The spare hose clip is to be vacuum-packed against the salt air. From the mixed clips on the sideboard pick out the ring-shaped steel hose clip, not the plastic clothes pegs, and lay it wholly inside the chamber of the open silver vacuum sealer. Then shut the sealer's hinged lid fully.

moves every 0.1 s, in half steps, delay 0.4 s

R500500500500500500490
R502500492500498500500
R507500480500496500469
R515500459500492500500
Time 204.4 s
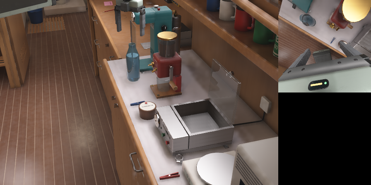C531 R486636606500600500586500450110e468569589

R523500437500488500468
R532500413500484500500
R538500396500482500500
R542500387500480500500
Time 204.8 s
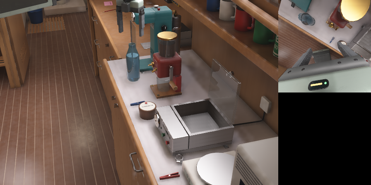C531 R487636603500600500587500451081e468569588

R541500385500478500500
R541500385499478498500
R542500387497478499500
R544500386497478499500
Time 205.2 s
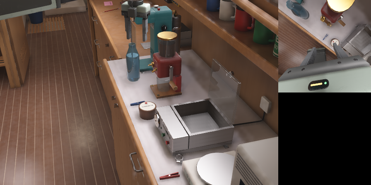C531 R494636584500600500593500462063e473569572

R544500386498480501500
R541500385500480500500
R541500385499478498500
R543500384499478498500
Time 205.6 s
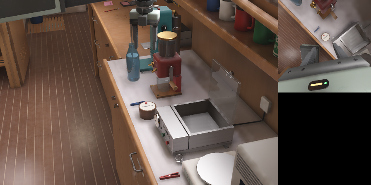C531 R503636559500600500598500478063e480569550

R544500386497480499500
R542500387497480499500
R541500385497478499500
R541500385500478500500
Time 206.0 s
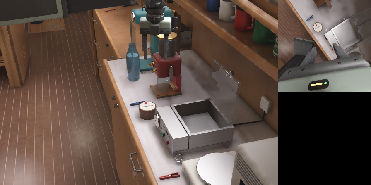C531 R511636535500600501600500494063e488569529

R542500387500478500500
R540500395499480498500
R534500408497484499500
R525500429497488499500
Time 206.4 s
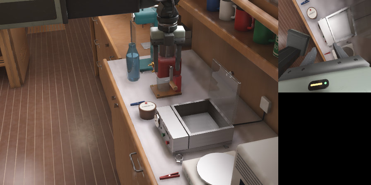C531 R520636510500600500600500510063e495569508

R517500455499492498500
R509500476499496498500
R504500491
hold
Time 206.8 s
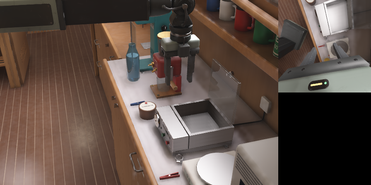C531 R528636489499600500597500523063e503569489

hold
hold
R498502501
R498510501e501510502
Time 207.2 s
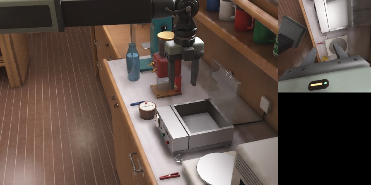C531 R530636484500600500597500526063e505569483

R500520500e503520501
R501532502e503532501
R500542500e503540501
R500550500e502546499
R500556500e502546499
R500558500e502544499
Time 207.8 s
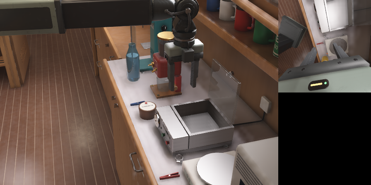C531 R530638484500600500597500526063e505571483

R500556500e502544499
R500558500e502544499
R500558500e502544499
R500556500e502544499
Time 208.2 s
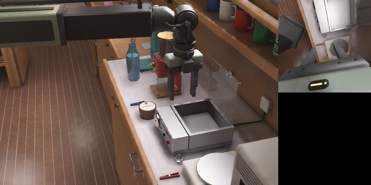C531 R530647484500600500597500526063e505580483

R500560500e502544499
R500558500e502544499
R500558500e502544499
R500556500e503544501
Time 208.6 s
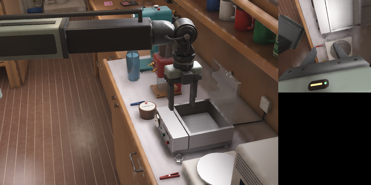C531 R530657484500600500597500526063e505590483

R500558500e503544501
R500560500e503544501
R500558500e502544499
R500556500e502544499
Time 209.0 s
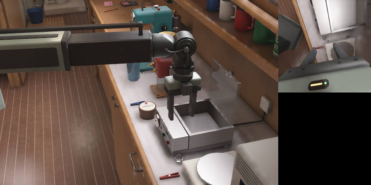C531 R530667484500600500597500526063e505600483

R500558500e502544499
R500558500e503544501
R500554500e503544501
R500546500e503544501
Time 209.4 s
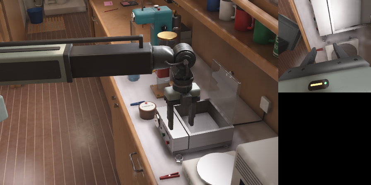C531 R530677484500600500597500526063e505610483

R500534500e502536499
R500518500e502518499
hold
hold
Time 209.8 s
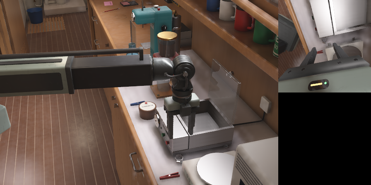C531 R530687484500600500597500526063e505620483

hold
R500506500e503506501
R500520500e503520501
R500536500e503536501
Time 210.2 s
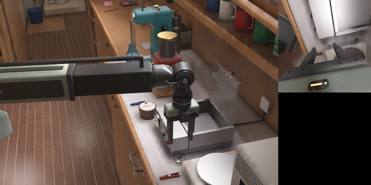C531 R530692484500600500597500526063e505625483

R500550500e503544501
R500560500e503546501
R500558500e503546501
R500558500e503544501
R500558500e503544501
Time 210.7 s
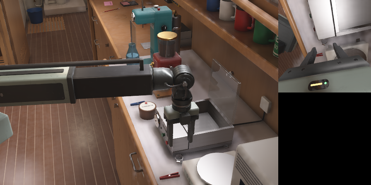C531 R530696484500600500597500526063e505629483

R500558500e503544501
R500552500e503544501
R500538500e501538502
hold
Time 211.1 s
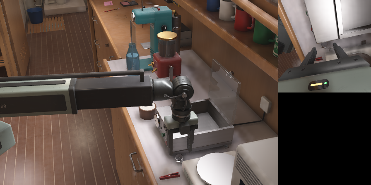C531 R530706484500600500597500526063e505639483

hold
R500498500
hold
hold
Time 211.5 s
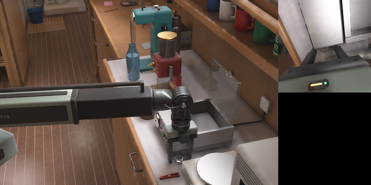C531 R530716484500600500597500526063e505649483

R498500508
R497500514500500500460
R497500511500500500460
R499500503501500502460
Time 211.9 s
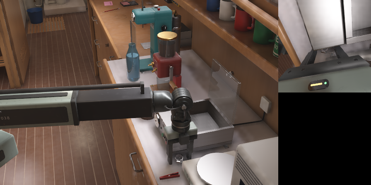C531 R530716484500600500597500526063e505649483

hold
R500500500500500500460
R486500497499498503470
R486498497499498503500
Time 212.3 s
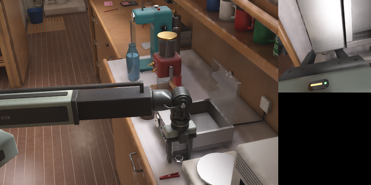C531 R529716486500600500597500526063e505649485

hold
hold
hold
R486494497
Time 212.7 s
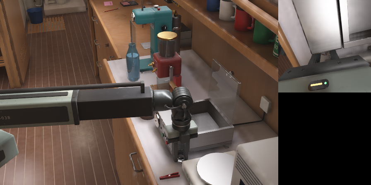C531 R531716487502600501597498526030e505649485

R486484497e500486500
R486468497e500470500
R493452497e500460500
R503444501e500454500
R500440500e501454502
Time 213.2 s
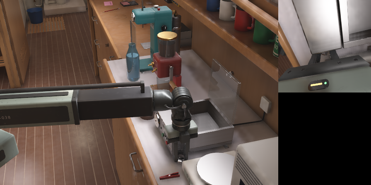C531 R531716487501600501597498526030e505649485

R500442500e498456501
R500440500e498456501
R500440500e500456500
R500442500e500456500
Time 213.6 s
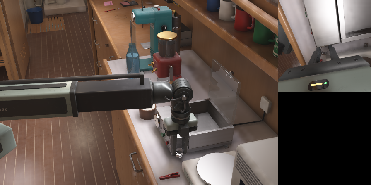C531 R529707486500600500596500526030e505641484

R500446500e500456500
R500456500e500456500
R500474500e500474500
hold
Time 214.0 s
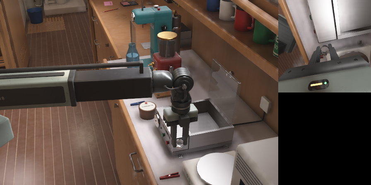C531 R529697486500600500596500526030e505631484

hold
R504500511
R510500524
R518500545
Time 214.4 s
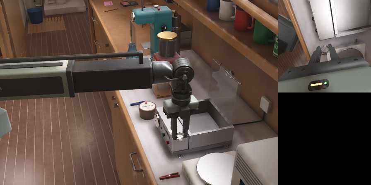C531 R529689486500600500596500526030e505622484

R523500563
R529498580
R533498590499502498500
R533500594
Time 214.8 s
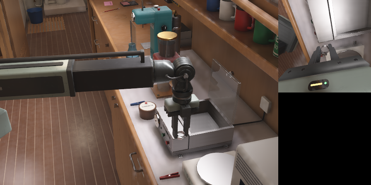C531 R531690490500600500596500526030e506623487

R533500594
R534500592
R535500591
R531500584502502499500
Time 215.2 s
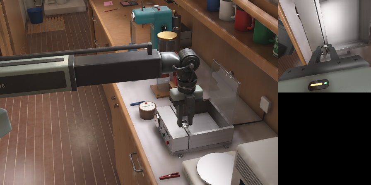C531 R537690507500600499597500526030e512623501

R527500572
R519500552
R512500535
R505500516
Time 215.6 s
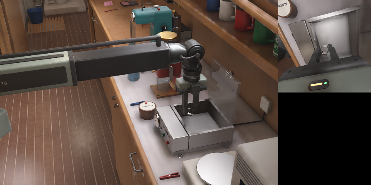C531 R544690527500600499597500525030e520623519

hold
hold
hold
R500508500e503508501
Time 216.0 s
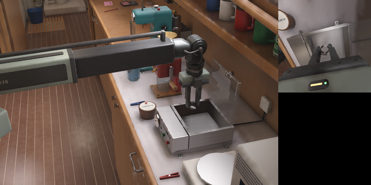C531 R548690537500600500597500525030e524623529

R500524500e503524501
R500542500e503538501
R500554500e503546501
R500558500e503546501
R500556500e503544501
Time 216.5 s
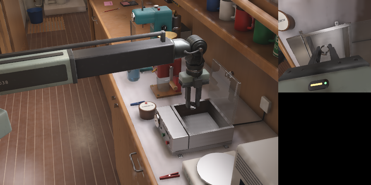C531 R548691537501600500597499525030e524623530

R500558500e503544501
R500556500e502544499
R500546500e502544499
R500530500e502530499
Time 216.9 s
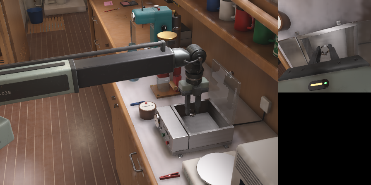C531 R548701537501600500597500525030e524632530

hold
hold
hold
hold
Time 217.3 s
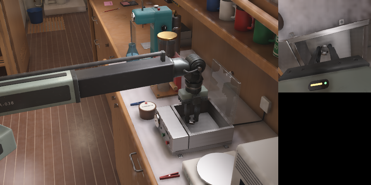C531 R548710537501600500597500525030e524642530

R500500500500500500519
hold
hold
hold
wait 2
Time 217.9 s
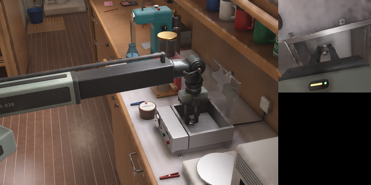C531 R548711537501600500597499525030e524644530

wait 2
R500498500
R500488500e503488501
R500472500e503472501
R500456500e503460501
R499446498e502454499
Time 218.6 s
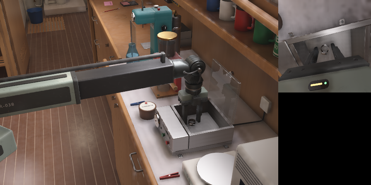C531 R548711537501600500597499525049e524644530

R500444500e502454499
R500446500e503454501
R500456500e503458501
R500474500e503474501
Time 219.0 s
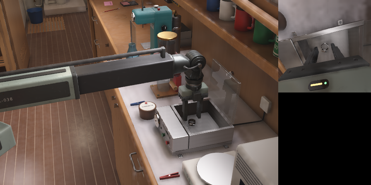C531 R548704537501600500597499525049e524639530

hold
hold
hold
hold
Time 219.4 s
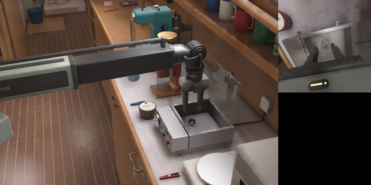C531 R548695537501600500597499525049e524629530

R502500499502500496500
R504500500503500489500
R507496500506500478500
R510492501508500470500
R512484500509500464500
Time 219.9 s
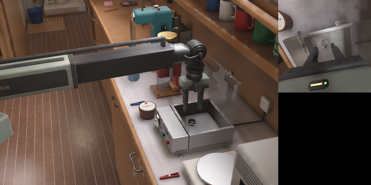C531 R548695537501600500597499525049e524628530

R513478499510500462500
R513470502510500462500
R514464501510500462509
R514458501510500462500
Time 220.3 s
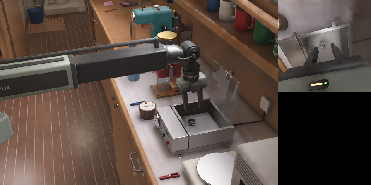C531 R550694537515599504596485524049e516628527

R514454501510500462523
R514448503510500462500
R515442505510500462514
R515436505510500462500
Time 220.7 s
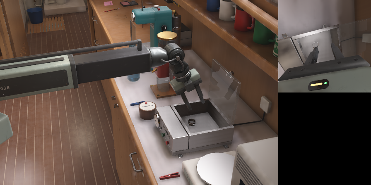C531 R553689537541590511588457522049e501628523

R515432502510500462514
R514426503510500462500
R515424505511500463509
R522430506508500467500
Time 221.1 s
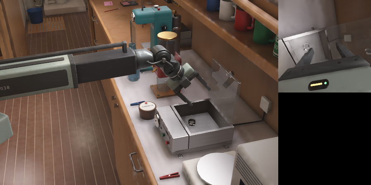C531 R556678538564575516572434518086e489628520

R533442508507500473500
R549464513504500484500
R563484516
R566502517500500500500
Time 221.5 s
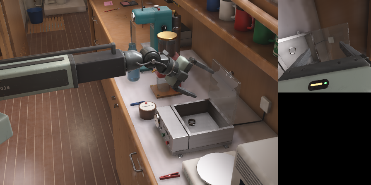C531 R559663538582553521551415513109e480628517

R558512515499500505500
R538522510497500511500
R519528505497500514500
R496524500497500511500
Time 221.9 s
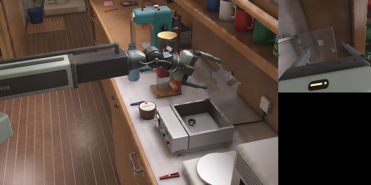C531 R569656541588541522540409510109e486628519

R478516494498500508500
R464510491499500505500
R458504488499500503493
R453504488
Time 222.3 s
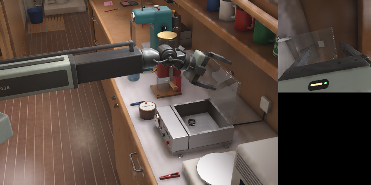C531 R577660543585547522546412512109e497628521

R453506488499500503469
R455506487
R459506490499500503460
R470508492499500503476
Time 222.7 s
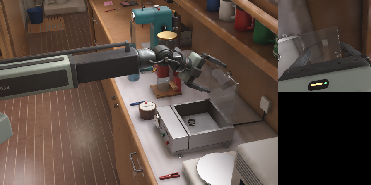C531 R571662541584551521549414513109e492628520

R473502493501500502483
R473500493501500502500
R473504493499500503516
R468510493499500505500
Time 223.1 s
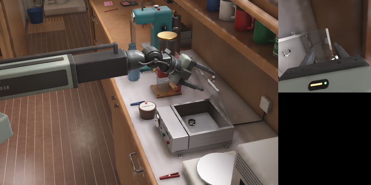C531 R561663539583552521550415513067e482628518

R464518491496500509540
R467534492494500517540
R470548492495500526540
R478560494492500533521
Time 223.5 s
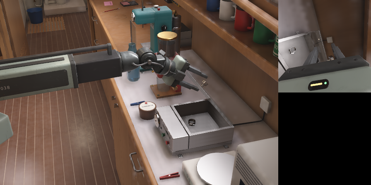C531 R555664537582553521551415513050e477628516

R485562495491500536500
R490558499491500536500
R492552498493500535500
R489538497493500527500
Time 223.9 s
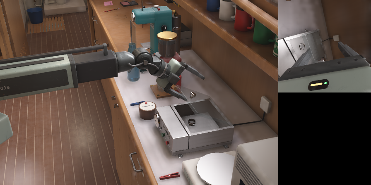C531 R548670536575563519561422515099e475628516

R485524495494500517500
R478510494498500508500
R475500494501500502500
R472486491502500492500
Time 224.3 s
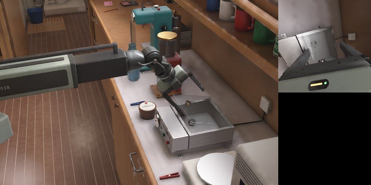C531 R546682535557581515578441520110e484628518

R469474491505500481500
R464460491507500473500
R463448492508500467500
R464438491509500464500
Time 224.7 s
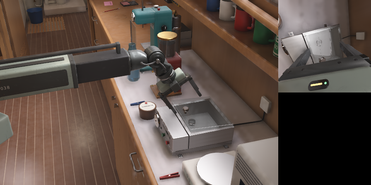C531 R542685534551585513582447521110e484628518

R467438492510500466500
R475452494508500474500
R484468496504500484500
R492484498501500490500
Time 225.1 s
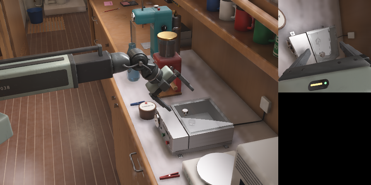C531 R535677532566574517571432518110e467628514

hold
hold
hold
R500500500
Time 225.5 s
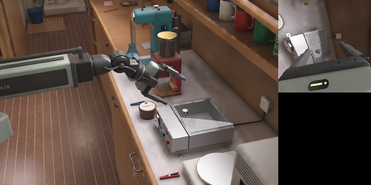C531 R529667531578559520557419514110e453628510

hold
hold
hold
hold
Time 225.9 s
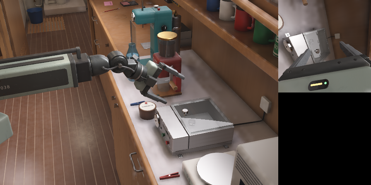C531 R529666531579558520556418514110e452628510

hold
hold
hold
hold
